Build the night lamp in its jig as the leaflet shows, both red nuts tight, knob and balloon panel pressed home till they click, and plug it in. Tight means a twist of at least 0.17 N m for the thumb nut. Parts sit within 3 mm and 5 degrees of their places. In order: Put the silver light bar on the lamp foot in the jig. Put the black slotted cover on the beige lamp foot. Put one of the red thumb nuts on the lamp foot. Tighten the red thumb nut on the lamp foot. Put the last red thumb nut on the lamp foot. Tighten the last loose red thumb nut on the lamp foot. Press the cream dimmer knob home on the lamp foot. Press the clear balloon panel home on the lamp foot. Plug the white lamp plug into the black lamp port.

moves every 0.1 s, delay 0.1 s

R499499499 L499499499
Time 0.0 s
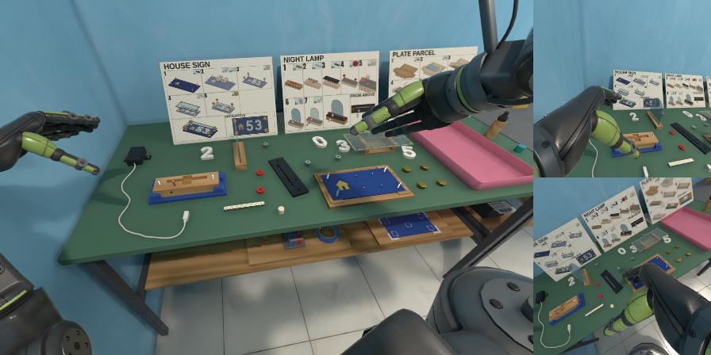C543 R545546341427565523550527583096t515488623i521606624m504606625r487607622l472604602e627541272 L419560343563562547533534412096t515512623i521394624m504394625r487393622l472396602e427599263 E471542

L503499493e498504496
L508499483e495510489
L513499473e491515482
L517499467e486517476
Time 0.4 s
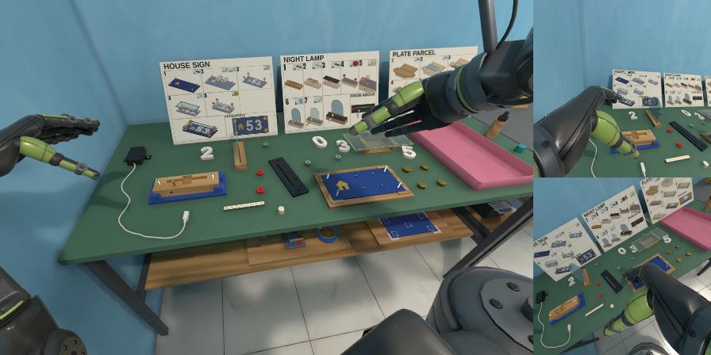C543 R545546341427565523550527583096t515488623i521606624m504606625r487607622l472604602e627541272 L422560338562562548533534412096t515512623i521394624m504394625r487393622l472396602e426601261 E471542

L517500468e485515476
L514500474e486510479
L509500484e490505487
Le495501495
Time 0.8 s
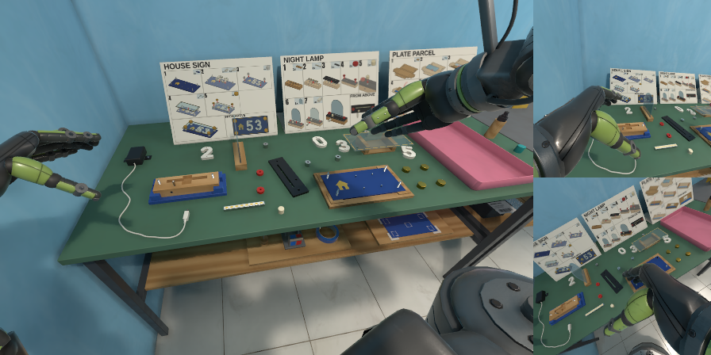C543 R545546341427565523550527583096t515488623i521606624m504606625r487607622l472604602e627541273 L429560326562562548533534412096t515512623i521394624m504394625r487393622l472396602e421608251 E471542

L500499499
hold
hold
hold
hold
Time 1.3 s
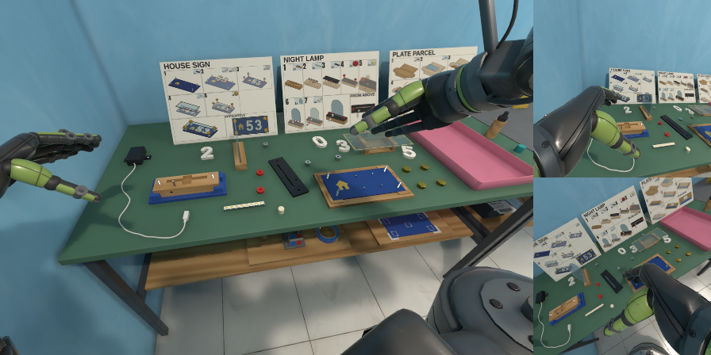C543 R545546341427565523550527583096t515488623i521606624m504606625r487607622l472604602e627541273 L430560325563562547533534412096t515512623i521394624m504394625r487393622l472396602e419608250 E471542

L498499498
hold
L499499499
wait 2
B500499499
B502494494
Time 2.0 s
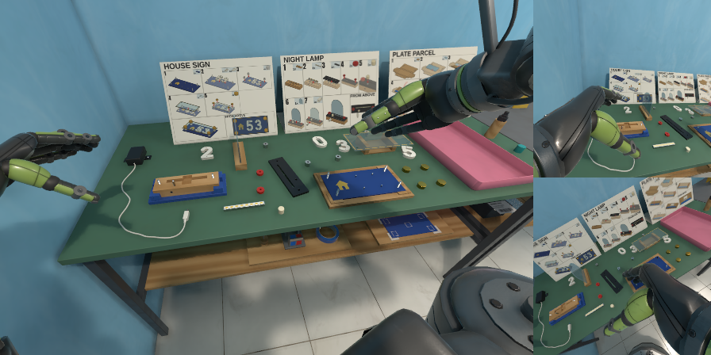C543 R545546341427565523550527583096t515488623i521606624m504606625r487607622l472604602e627541273 L429560325563562547533534412096t515512623i521394624m504394625r487393622l472396602e419608250 E471542

B504485485
B507474476
B509465467
B511457459
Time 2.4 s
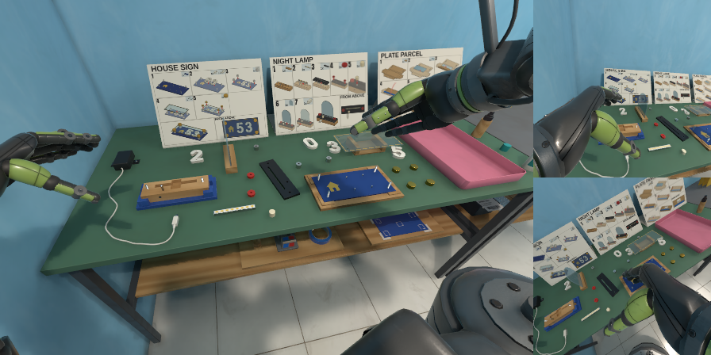C542 R546546341428565523550526583096t515488623i521606624m504606625r487607622l472604602e628541274 L430560325563561548533534412096t515512623i521394624m504394625r487393622l472396602e421608251 E471542

B512450453
B513445449
B513443446
B513442444
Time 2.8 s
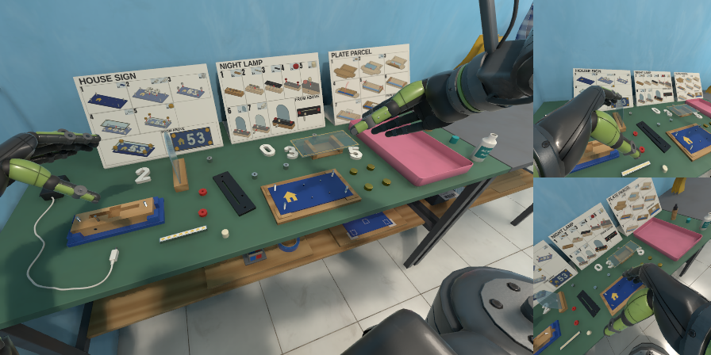C543 R546546341427565523550527582096t515488623i521606624m504606625r487607622l472604602e628541273 L430560325563562547533534412096t515512623i521394624m504394625r487393622l472396602e420608250 E471542

B513443446
B513446449
B512451453
B511457459
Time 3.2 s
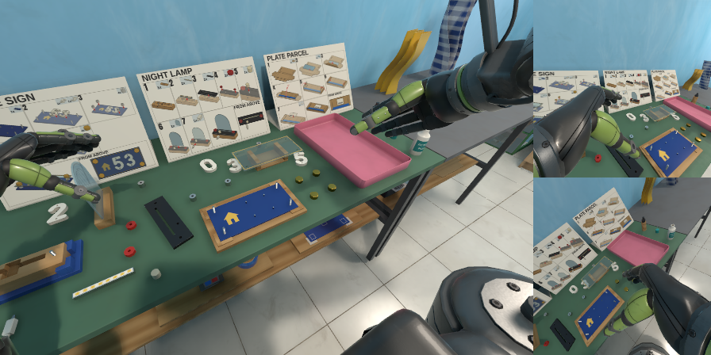C543 R545547341427565523550527582096t515488623i521606624m504606625r487607622l472604602e627541272 L429560325563562547533534412096t515512623i521394624m504394625r487393622l472396602e419608249 E471542

B509465467
B506475476
B504485485
hold
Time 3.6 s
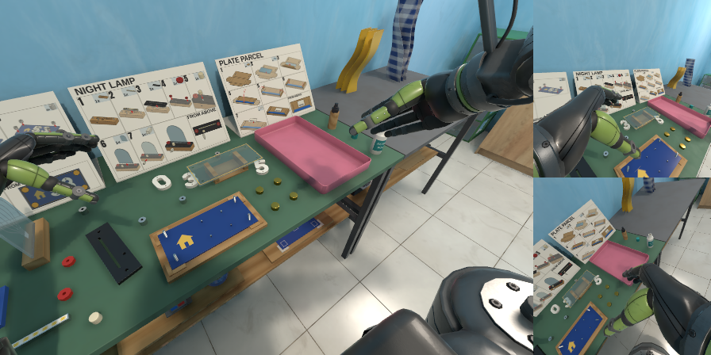C543 R545547340427565522550527582096t515488623i521606624m504606625r487607622l472604602e626541272 L429560325563562547533534412096t515512623i521394624m504394625r487393622l472396602e418608248 E471542

hold
hold
hold
hold
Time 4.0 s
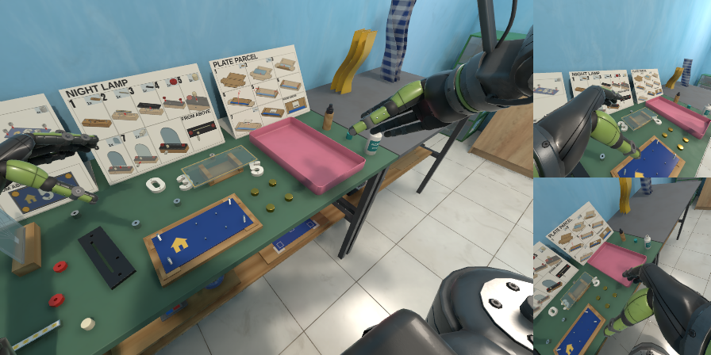C543 R545546340427565523550527583096t515488623i521606624m504606625r487607622l472604602e627541273 L429560325563562547533534412096t515512623i521394624m504394625r487393622l472396602e419608249 E471542

hold
hold
hold
hold
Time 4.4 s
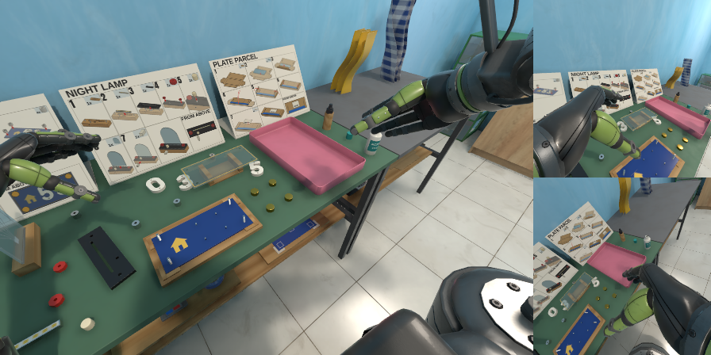C543 R546546341427565523550527583096t515488623i521606624m504606625r487607622l472604602e627541272 L429560325563562547533534412096t515512623i521394624m504394625r487393622l472396602e419608249 E471542

hold
E503500
E518500
E545499
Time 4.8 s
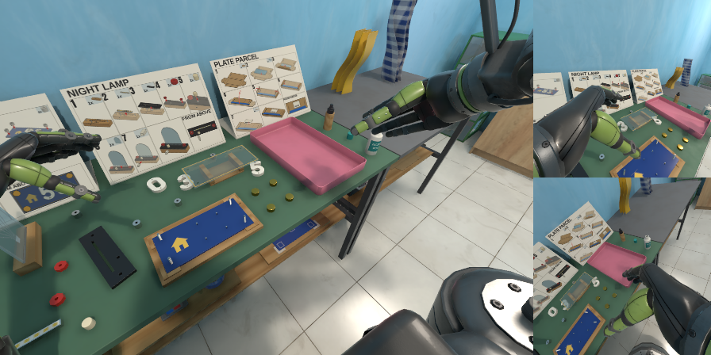C543 R546546340427565523550527582096t515488623i521606624m504606625r487607622l472604602e627541272 L430560326563562547532534412096t515512623i521394624m504394625r487393622l472396602e419608250 E471542

E578499
E609499
E632499
E645498
